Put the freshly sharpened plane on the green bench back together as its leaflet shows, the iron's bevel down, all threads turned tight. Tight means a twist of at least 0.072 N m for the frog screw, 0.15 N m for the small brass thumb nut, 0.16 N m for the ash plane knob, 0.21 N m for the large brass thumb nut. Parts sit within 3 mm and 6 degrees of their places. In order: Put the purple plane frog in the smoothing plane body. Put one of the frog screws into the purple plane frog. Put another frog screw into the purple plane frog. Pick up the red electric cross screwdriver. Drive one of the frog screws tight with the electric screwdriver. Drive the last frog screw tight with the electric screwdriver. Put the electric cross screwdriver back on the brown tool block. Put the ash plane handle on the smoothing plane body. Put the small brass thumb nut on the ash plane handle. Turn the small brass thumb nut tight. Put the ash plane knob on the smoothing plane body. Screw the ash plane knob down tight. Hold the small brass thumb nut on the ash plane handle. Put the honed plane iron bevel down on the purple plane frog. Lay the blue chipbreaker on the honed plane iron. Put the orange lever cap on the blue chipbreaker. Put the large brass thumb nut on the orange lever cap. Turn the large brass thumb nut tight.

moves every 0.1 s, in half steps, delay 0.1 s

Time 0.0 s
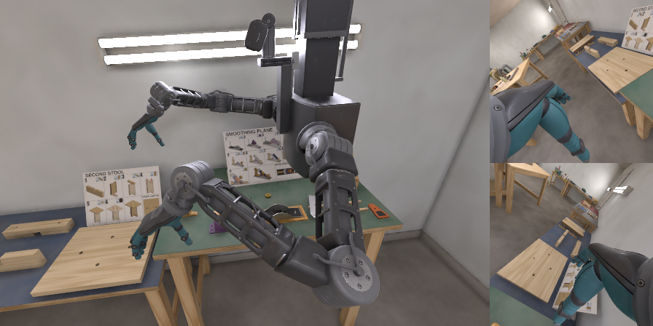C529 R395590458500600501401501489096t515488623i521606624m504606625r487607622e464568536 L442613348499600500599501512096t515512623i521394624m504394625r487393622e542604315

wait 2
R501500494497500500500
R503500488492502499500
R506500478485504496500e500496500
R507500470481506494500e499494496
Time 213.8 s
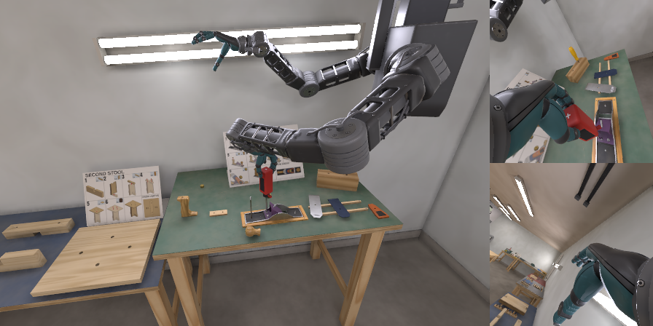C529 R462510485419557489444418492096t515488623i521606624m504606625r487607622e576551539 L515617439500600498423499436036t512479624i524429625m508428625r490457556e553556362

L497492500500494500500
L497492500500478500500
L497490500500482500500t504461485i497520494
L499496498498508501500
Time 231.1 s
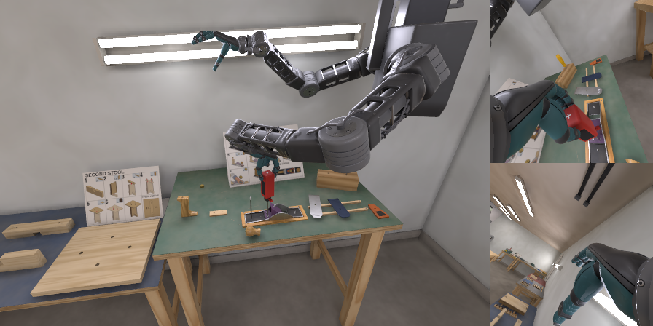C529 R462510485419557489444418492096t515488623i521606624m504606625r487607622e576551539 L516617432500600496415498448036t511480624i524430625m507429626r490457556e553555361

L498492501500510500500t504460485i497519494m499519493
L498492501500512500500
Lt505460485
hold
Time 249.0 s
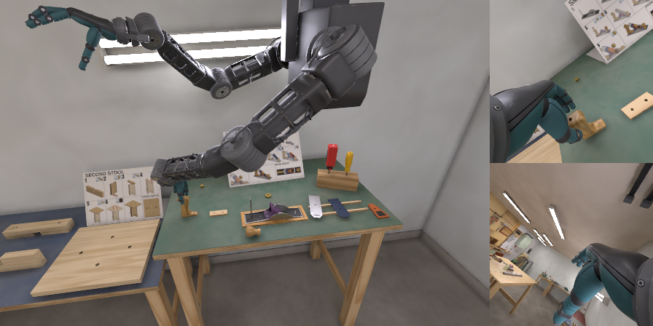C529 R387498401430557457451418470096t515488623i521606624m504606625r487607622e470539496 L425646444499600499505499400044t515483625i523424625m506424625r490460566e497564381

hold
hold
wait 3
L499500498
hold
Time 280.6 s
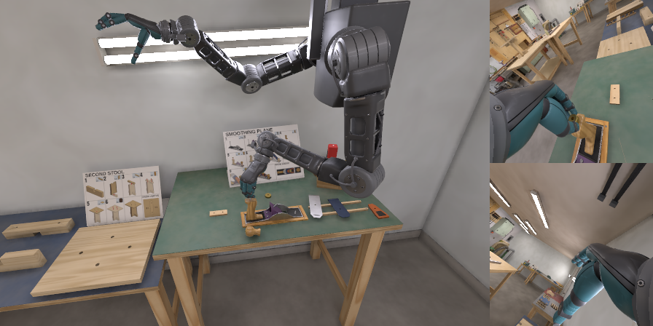C529 R403498441422557473446418481096t515488623i521606624m504606625r487607622e504539517 L497636433498600502569500572012t514468625i522440626m504442625r488447622e581592384

L499504496
L499504496
L500504497
L499504498
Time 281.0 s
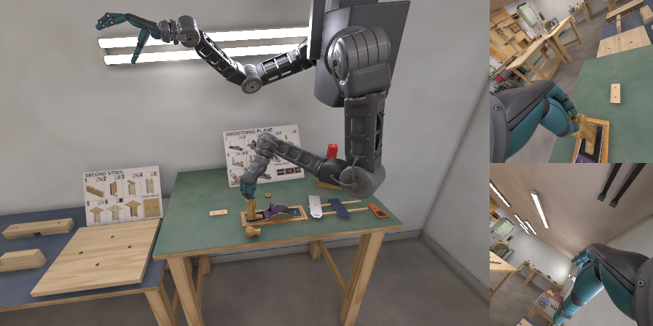C529 R403498441422557473446418481096t515488623i521606624m504606625r487607622e504539517 L497637433499600503569499572012t514468625i522440626m504442625r488447622e581592384

L499504498
L500504500t504481494
L500506500
hold
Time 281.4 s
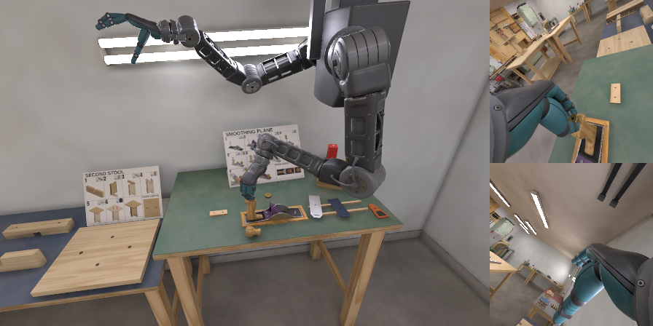C529 R403497441422557473446418481096t515488623i521606624m504606625r487607622e504539517 L497638433499600503569499572012t515468625i522440626m504442625r488447622e581592384

hold
hold
L501500502
L501496502
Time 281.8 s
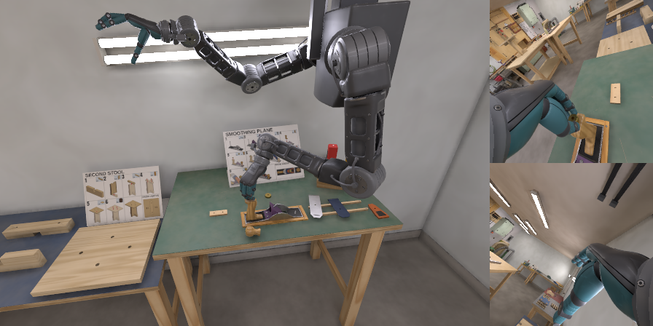C529 R403498441422557473446418481096t515488623i521606624m504606625r487607622e504539517 L497638433499600503569499572012t515468625i522440626m504442624r488447622e581592384

L501494502
L501492502
L501492504
L502492506
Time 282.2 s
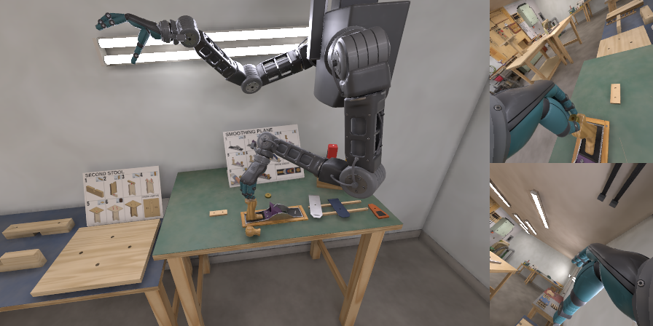C529 R403498441422557473446418481096t515488623i521606624m504606625r487607622e504539517 L497637433499600503569499572012t516468625i522440626m504442624r488447622e581592384

hold
hold
L500500500
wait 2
L500502497
L502506493501500502500
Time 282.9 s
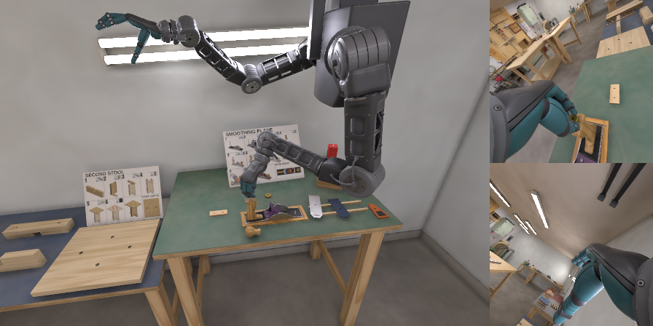C529 R403497441422557473446418481096t515488623i521606624m504606625r487607622e504539517 L498636434499600503569499572012t516468625i522440626m504442624r488447622e581592385

L502506493t502481494i498516494m501504499
L501506494
L498504497
L500504497
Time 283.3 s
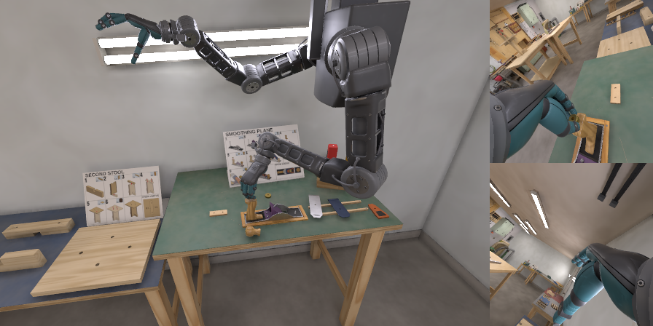C529 R403498441422557473446418481096t515488623i521606624m504606625r487607622e504539517 L498637433498600503569499572013t516468625i521440626m505442625r488447622e582592383

L500504497
hold
L499504498
L500506500
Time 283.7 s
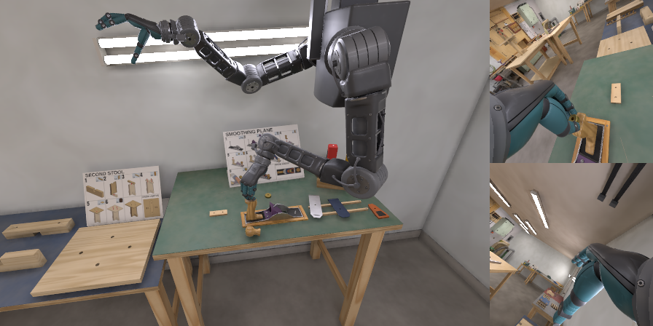C529 R403498441422557473446418481096t515488623i521606624m504606625r487607622e504539517 L498638432498600503569499572013t516469625i520440626m505442625r488447622e582592383

L500506500
Lt501481494i500515494
hold
hold
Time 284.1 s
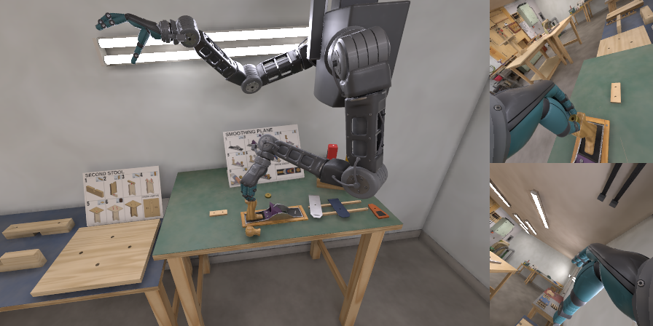C529 R403498441422557473446418481096t515488623i521606624m504606625r487607622e504539517 L498639432498600503569499572013t516469625i521440626m505442625r488447622e582592383

L500502500
L500504500
L500506500
hold
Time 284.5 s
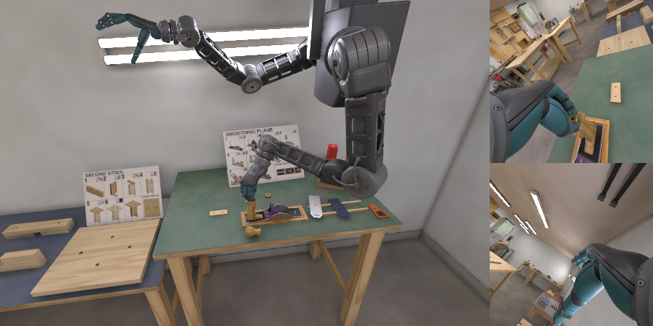C529 R403498441422557473446418481096t515488623i521606624m504606625r487607622e504539517 L498639432498600503569499572013t515469625i522440626m505442625r488447622e582592383

L499504498
hold
hold
L500498503496500498500
L499498506493508498500t502483495i498513496m500503499
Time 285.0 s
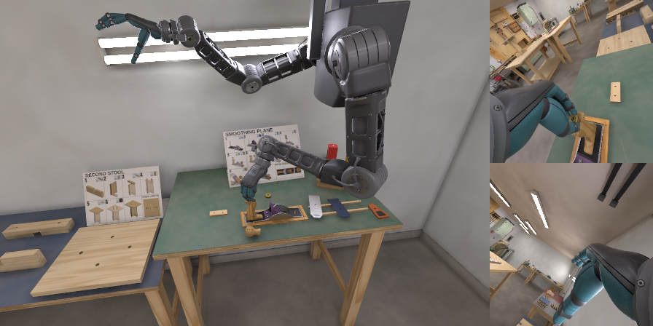C529 R403498441422557473446418481096t515488623i521606624m504606625r487607622e504539517 L498640432498600503569499572013t515469625i522441626m505442625r488447622e582592383

L499498506493546498500t502484495i498512496e485492446
L500498503497588500500t502485496i499512496
L502498499500614500500t502486496i499511496
L503498500502618499500t501487496e454446352
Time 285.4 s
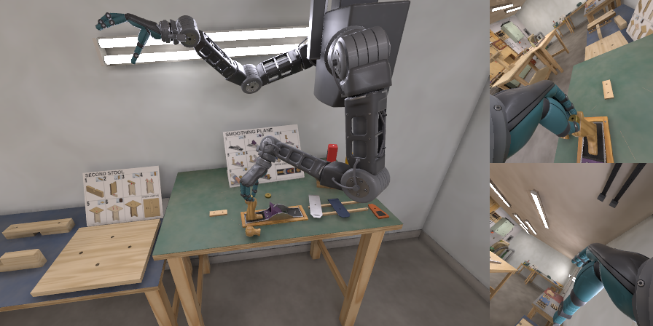C529 R403497441422557473446418481096t515488623i521606624m504606625r487607622e504539517 L498640433499600499587501549013t515469625i521440626m504442626r488447622e579590374

L503498500503618498500t500488497i499510497
L503498500503618498500
L503498500503618498500
L502498499503614498500
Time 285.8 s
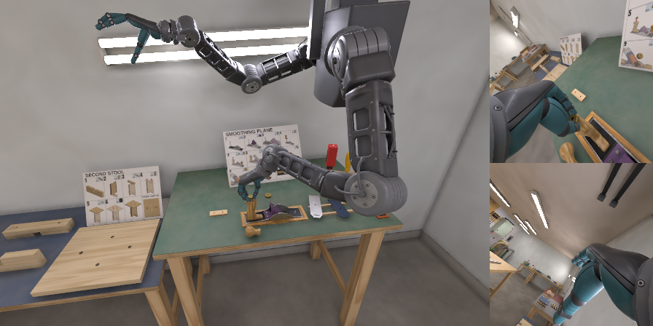C529 R403497441422557473446418481096t515488623i521606624m504606625r487607622e504539517 L497640433499600499595500469013t516469625i520439626m504441626r488447622e568578346

L500498497503604498500t499489497
L500498497502594499500t499490497i500510497m500503498
L500498497502586499500t499491497i500509497
L499496498503582498500
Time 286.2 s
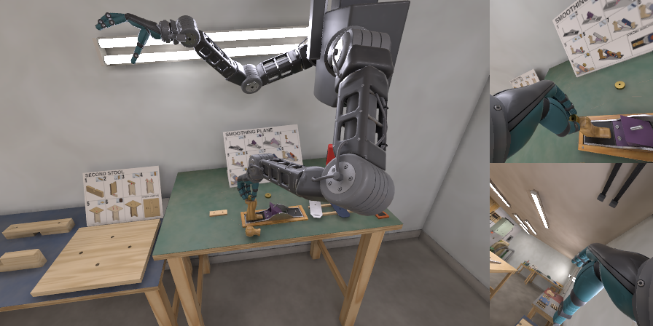C529 R403497441422557473446418481096t515488623i521606624m504606625r487607622e504539517 L498640433499600499549500413013t515469625i521439626m504441626r488447622e548563334

L496496498500580497500t500490498i500510497e418460511
L496496498500584497500t500488497i499512496m500504498
L496496501502592499500t500487496
L497496502502598499500t500488496i499511496
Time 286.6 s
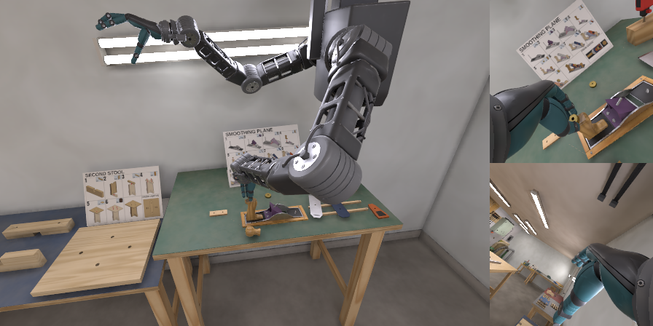C529 R403498441422557473446418481096t515488623i521606624m504606625r487607622e504539517 L498640432499600499494499400013t515468625i521439626m504441625r488447622e532555335

L497496502502606499500t500489497
L496496501502614499500
L497496502502618499500t499488497i499512496e430508583
L497496502500618500500
